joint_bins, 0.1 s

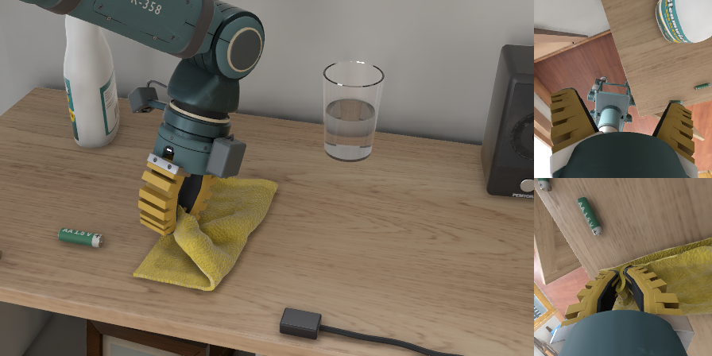R joints 26 62 10 59 -34 80 -102, 584 -395 837, -40 2 -92, 91 16 -39, 6. L joints -27 43 -2 93 -20 55 38, 546 -26 1000, 0 0 -100, 0 -100 0, 87. Torso joints 98. Camera 198 -884 1292, 62 56 -55, 67 -74 1

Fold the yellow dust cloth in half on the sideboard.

128 130 127 126 128 129 128 36 128 128 128 128 128 128 128 254 128
